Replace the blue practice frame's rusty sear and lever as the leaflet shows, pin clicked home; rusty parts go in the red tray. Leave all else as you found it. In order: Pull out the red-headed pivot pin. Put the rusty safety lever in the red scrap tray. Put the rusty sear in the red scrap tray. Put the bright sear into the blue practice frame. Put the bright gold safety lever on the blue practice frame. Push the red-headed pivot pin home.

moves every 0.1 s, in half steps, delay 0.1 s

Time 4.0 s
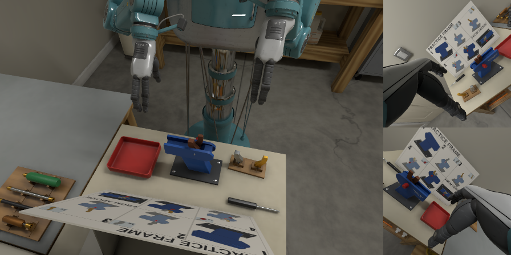C552 R471608364500600500475500403096t515488623i521606624m504606625e438594440 L538592353500600500525500597096t515512623i521394624m504394625e574600409

hold
B499505500
B498517500
B496533500
B495545500
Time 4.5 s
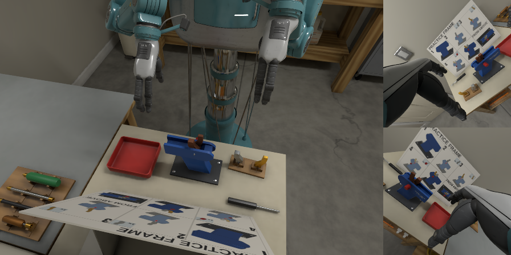C552 R475609363501600500475500403096t515488623i521606624m504606625e441594439 L542592353501600500525500597096t515512623i521394624m504394625e577600409

B494551500
B494549500
B495540500
B497527500
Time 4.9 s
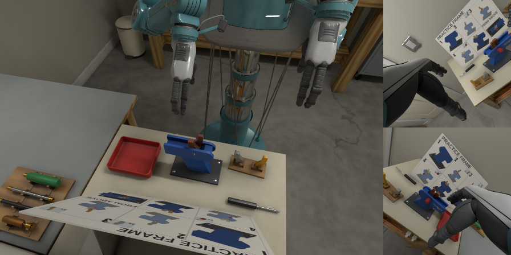C552 R498608360500600500475500403096t515488623i521606624m504606625e462594437 L565592350500600500525500597096t515512623i521394624m504394625e598600406

hold
hold
hold
hold
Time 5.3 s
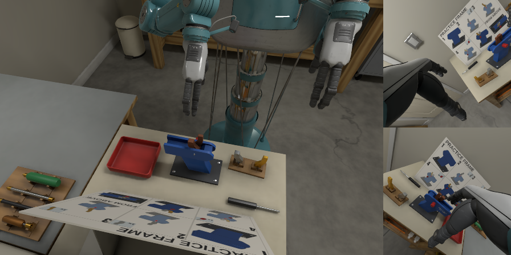C552 R501609360500600500475500403096t515488623i521606624m504606625e469594436 L569592349500600500525500597096t515512623i521394624m504394625e605600405

hold
hold
hold
hold
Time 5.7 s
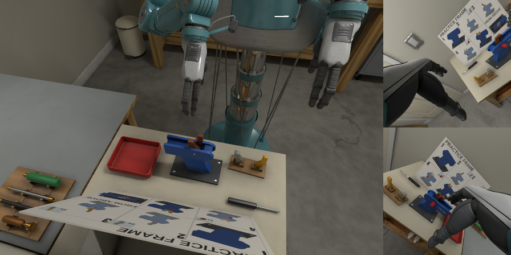C552 R502608360500600500475500403096t515488623i521606624m504606625e469594436 L569592349500600500525500597096t515512623i521394624m504394625e605600405

Rm500499500
Ri498500500m500485500
Ri496500500m500453485
Ri495500500m501445465
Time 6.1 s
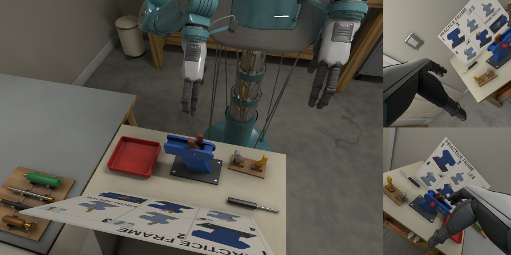C552 R502608360500600500475500403096t515488623i520606624m504596625e469594436 L569592349500600500525500597096t515512623i521394624m504394625e605600405

Rm502458453
Ri498500500m502482464
hold
hold
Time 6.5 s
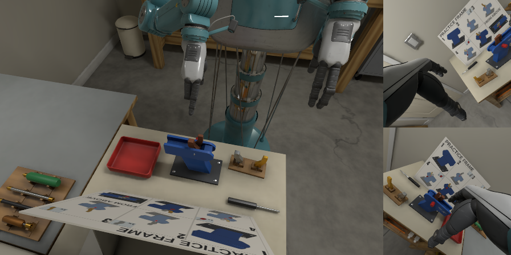C552 R502608360500600500475500403071t515488623i516604624m506544577e469594436 L569592349500600500525500597096t515512623i521394624m504394625e605600405

hold
Lm500501500
Li498500500m500515500
Li496500500m500547485
Li495500500m501555465
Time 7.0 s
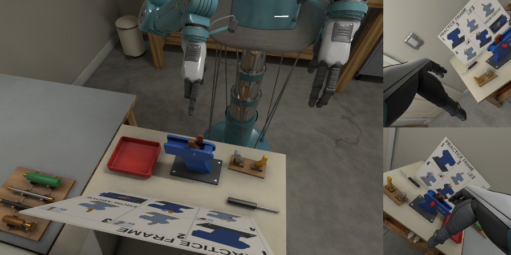C552 R502608360500600500475500403071t515488623i516605624m506543575e469594436 L569592349500600500525500597096t515512623i520394624m504404625e605600405

Lm502541453
Li498500500m502518464
hold
hold
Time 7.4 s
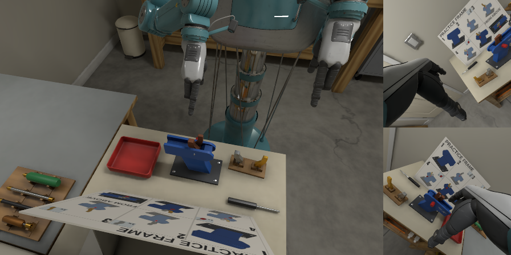C552 R502608360500600500475500403071t515488623i516605624m506543575e469594436 L569592349500600500525500597072t515512623i516396624m506455580e605600405

hold
R502492477498502500500t500505501i500495501 L483518505491506495500t500495501i500505501e529506503
R504484455t500511501i500489501 L465538510484514491500t500489501i500511501e547510514
R505484434496504501500t500513501i500489501 L453552512479518487500t500487501i500511501e543512527
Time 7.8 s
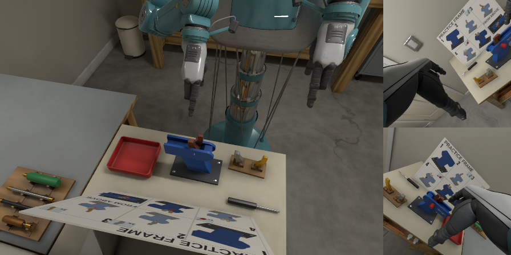C552 R502607357500600499475499403067t515491624i516602625m506543575e469593434 L566594350502600496528504596067t515509624i516398625m506457575e607600405

R505490424494506501500t500513500i500488500 L448556513475520486500t500487500i500512500e532512533
R505504424494506501500t500512500i500487500 L444556516473522486500t500488500i500513500e534510522
R506518432494506501500t500513500i500487500 L448552515473524486500t500487500i500513500e540502499
R505526448t500513500i500487500 L451550513475524486500t500487500i500513500e533498492
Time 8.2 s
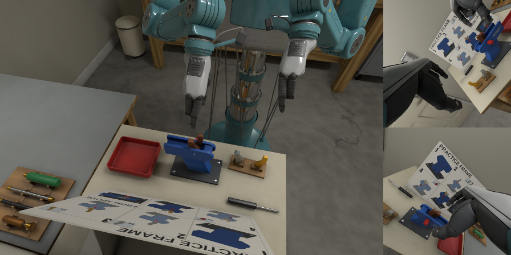C552 R503607341499600497471496404042t515507624i516585625m506543575e474591423 L555606352511597477543517589042t515493624i516415625m506457575e615603410

R504524467496504501500t500512500i500488500 L453548510475522486500t500488500i500512500e518498499
R501516486t500510500i500488500 L453544510473522486500t500490500i500510500
R502506498498500500500t500509500i500494500 L453540510473522486500t500493500i500504500
Rt500508500i500496500 L455538508475522486500t500498500i500502500
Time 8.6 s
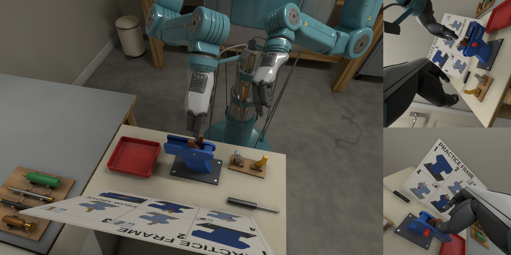C552 R504611335499600495469495405021t515521624i516570625m506543575e477590420 L546615353516589456559527576021t515479624i516429625m506457575e620602410

Rt500503500i499497500 L457534508475522486500t500502500
R498500500t500499500i500499500 L459532507475522486500t501491498i501511498m500500498
Rt501511497i501487497m500500498 L461532507473522486500t500498500i499501500m500499500
Rt500502500i500499500m500501500 L462530505473522486500t500489498i500509498m500500499
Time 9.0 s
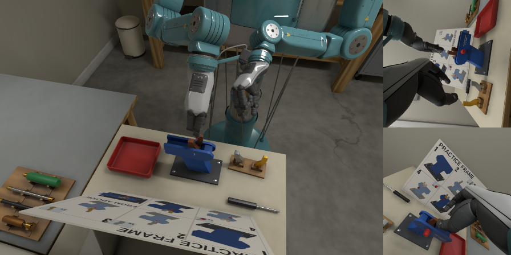C552 R504611335498600494469494405015t515525624i515568625m506543575e477590420 L538621354517578440572532562018t515477624i516432625m506457574e619602409

Rt501510498i501491498m500500499 L464526504475522486500t499503501i499495501m500500501
Rt499496501i499505501m500500501 L464524502475524486500
L466524502475524486500
L466522502475522486500
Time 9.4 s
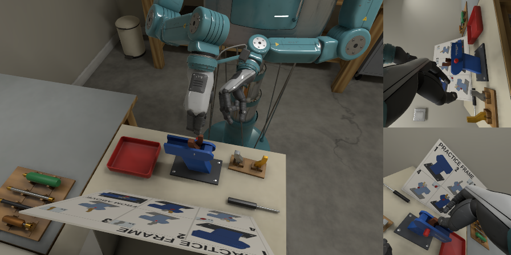C552 R503611335498600494469494405007t516531624i516562624m506543574e477590420 L528627354512561422585534540016t515475624i515431625m506457574e617602408

L468522502475522484500
L467518500473522485500e486492476
L469516499473522486500
L469514497475522486500
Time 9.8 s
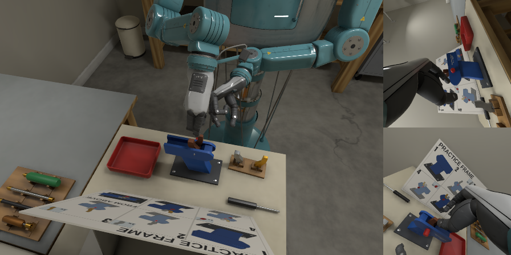C552 R503611335498600494469494405012t515527624i515566625m506543574e477590420 L521631354504543410594530519017t515476625i515430625m506457574e614601404

L471514497475522486500
L471512497475522486500
L473512497475522484500
L473510497475522484500e486494488
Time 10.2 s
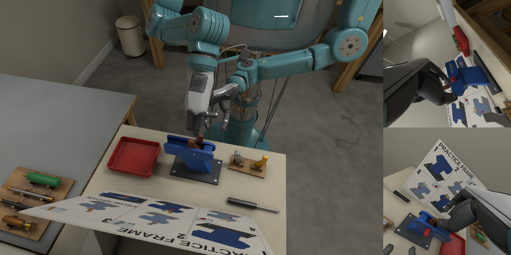C552 R503611335498600494469494405012t515527624i515566625m506543574e477590420 L514633353493526404598521498017t515476625i515430625m506457574e610599400

L475508494475522486500
L475508494475522486500
L474506492475520486500
L479506494479518487500
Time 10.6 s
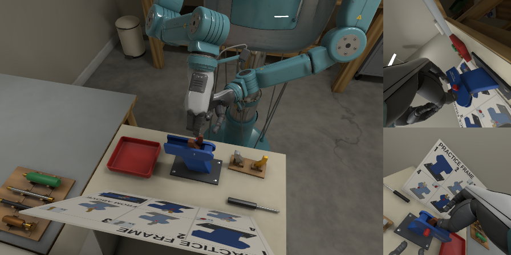C552 R503611335498600494469494405012t515527624i515566625m506543574e477590420 L508634352479508403598508480017t515476625i515430625m506457574e607597397

L485504495484514491500
L491502497491508494500
hold
hold
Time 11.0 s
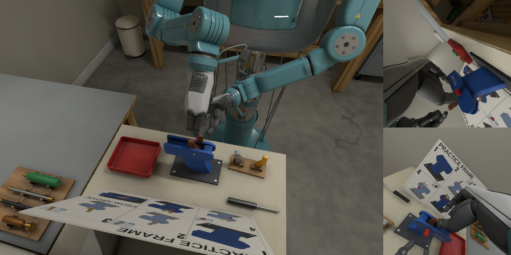C552 R503611335498600494469494405012t515527624i515566625m506543574e477590420 L505634351471500404596500471017t515476625i515430625m506457574e604595394

R500524500t500503500i500499500 L495498483500502502500t501496500i500503500
R502548500t500505500i500496500 L492496467t501493500i500505500
R500554500t500505500 L489496461i500505500
R500544500t500504500i500496500 L492500467t500495500i500505500
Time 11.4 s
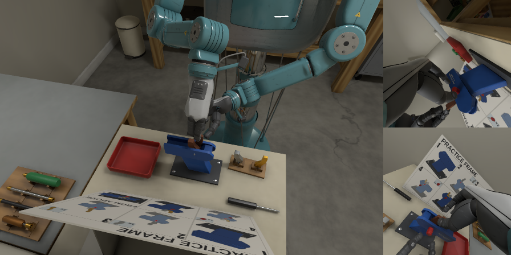C552 R504617335498600495469494405008t515531624i515564625m506543574e478591422 L504634347470500404596500470011t515472625i515433626m506457574e603594392

R500526502t500504500i500496500 L496500478t499496500i500505500
Rt500504500i500496500 Lt499495500i500505500
Rt500504500i501496500 Lt500495500i501506500
R500500500t500504500i501496500 Lt500499499i500502499
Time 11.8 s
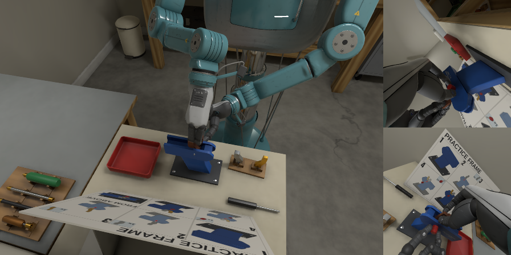C552 R504622335498600494469494405001t515535624i516559625m506543574e478593424 L503634343470500404596500470004t515467625i515438626m506457574e600592391

Rt500504500i501496500 Lt501485495i502515495m500500498
Rt500502500i500496500 Lt503471487i505528487m500500497
Rt501513495i502488495m500500499 Lt505462480i508536479m500500497
Rt503527488i505475487m500500497 Lm500500497
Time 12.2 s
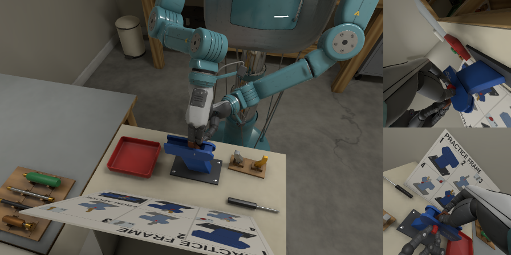C552 R504622335498600494469494405000t515537625i516557626m506543574e478593424 L503634343471500404596500471002t515465624i516440625m506457573e600592391

Rt505537479i507466478 L499500506t505466483i507534482m500500497
R500500500t505535480m500500497 L498500513t503473488i505527487m500500497
Rt505535480i507466479m500500497 L502500520t502480492i504520492m500500497
Ri507466479m500500497 L503500528t503477491i504523490m500500497
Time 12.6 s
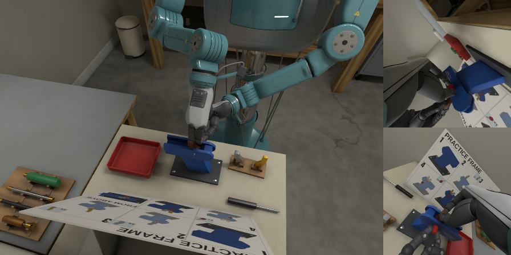C552 R504622335498600495469494405000t515540624i517555625m506544571e478593424 L503634343471500404596500471001t515465624i516441625m507456569e600592391

Rm500500497 L506502533t503473488i503527487m500500497
L509502537t504470486i503530485m500500497
Rm500500497 L508502535t505466483i505533482m500500497
L506502533t506463480i506536479m500499498
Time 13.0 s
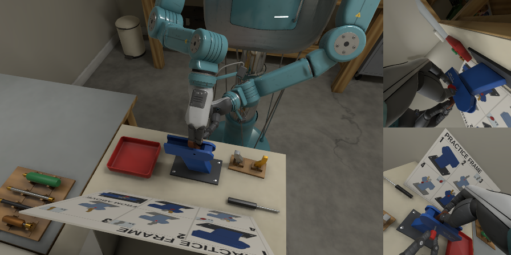C552 R504622335499600495469494405000t515540623i517555625m507544568e478593424 L504634346471500404596500471001t515465624i518441625m507456565e602594392

Rm500500497 L506500523m500499498
L504500511t506466483i507533482
Rm500501498 Lt504473488i505527487m500499498
Lt504480493i504520492
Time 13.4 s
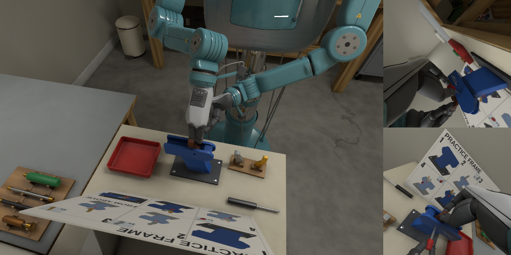C552 R504622335498600494469494405000t515540623i517555625m507544565e478593424 L505634351471500404596500471001t515464624i516441625m507455563e604595394

Lt503483494i503517493
hold
R500496500t505532483i506468482m500500499 Lt503484495i500516494m500500501
R500476500t504526488i505474487 Lt503487496i500513496
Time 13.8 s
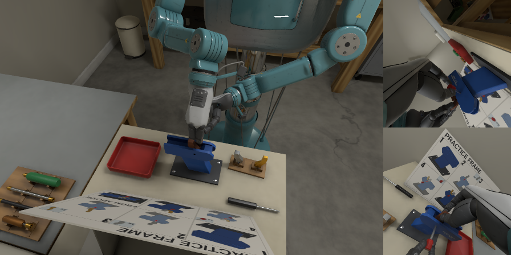C552 R504622335498600494469494405000t515540623i517555625m507545564e478593424 L505634351471500404596500471003t515465624i517441625m507454561e605595394

R498454500t504522490i504478489 Lt503489497i501511497
R488432502500500502500t503518492i503480491 Lt503490497i501509497
R472426505501500504500t503516493i503482492 Lt501491497
R443452512501500506500t503515494i502484493 Lt501492498i501508498
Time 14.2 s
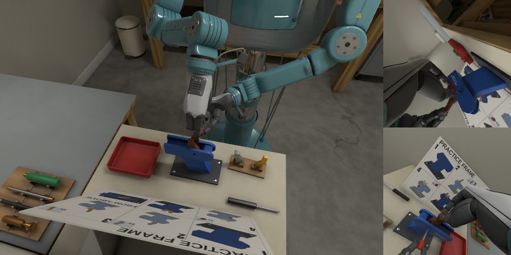C552 R502611335498600494469494405000t515540623i519556625m507545563e477591422 L505634351471500404596500471003t517466624i516440626m507455562e605595394

R416488517502500510500t503514495i501485494e445486522 Lt500493498
R402512520504500511500t503513496i503486495 Li501507498
R404520519504500511500i501487495 Lt500493498m500501501
R410534520504500511500
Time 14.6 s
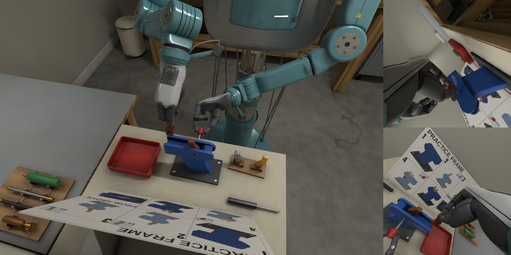C552 R484609339491599496470493405000t516539624i518555625m507545563e467588425 L505634351470500404596500470004t517466624i515440626m507455562e604595394

R414546519502500512500t502513496 Lt500494498m500501502
R422558518502500512500i502488495
R428566517502500512500
R436572517502500512500t502512495 Lt499494498
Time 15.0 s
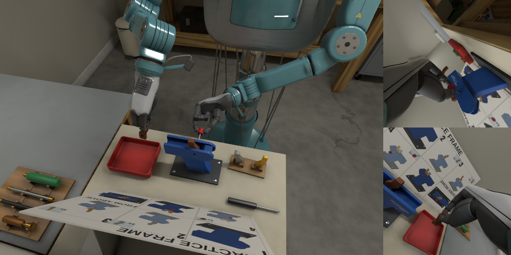C552 R466619343482598498470493405000t516539624i516555625m507545563e459587434 L505634351470500404596500470003t517466624i516440626m507456564e604595394

R442570516502500512500 Li501506498
R455558512502500510500 Lm500500501
R467542508
R485522505500500502500
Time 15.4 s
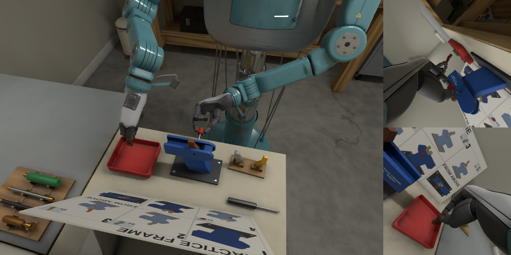C552 R454633346475597500471492405000t516539624i516555625m507545563e457588441 L505634351471500404596500471003t516466624i516440625m507456565e604595394

hold
R500500500
hold
R500504500
R500526500500502502500
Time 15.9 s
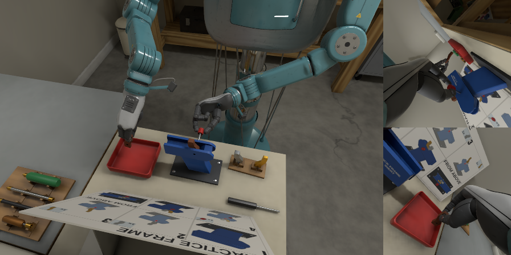C552 R453635347475597500471492405000t516539624i516555625m507545563e457588441 L505634351471500404596500471003t515466624i516440625m507456565e604595394

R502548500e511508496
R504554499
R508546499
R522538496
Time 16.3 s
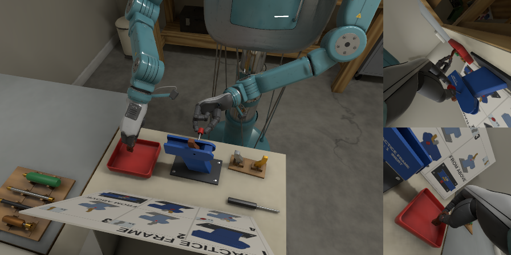C552 R453643346474596500470492405000t516538624i516555625m507545563e459589441 L505634351471500404596500471003t515466624i516440625m507456565e604595394

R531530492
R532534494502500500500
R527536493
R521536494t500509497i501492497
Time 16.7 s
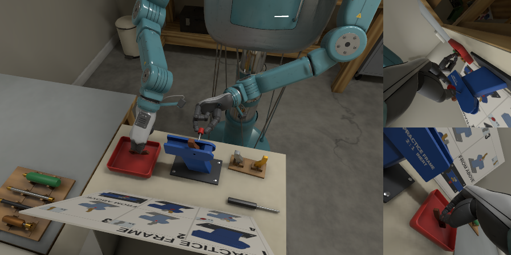C552 R458649345474597500470492405000t516540623i517553624m507545563e464592439 L505634351471500404596500471003t515466624i516440625m507456565e604595394

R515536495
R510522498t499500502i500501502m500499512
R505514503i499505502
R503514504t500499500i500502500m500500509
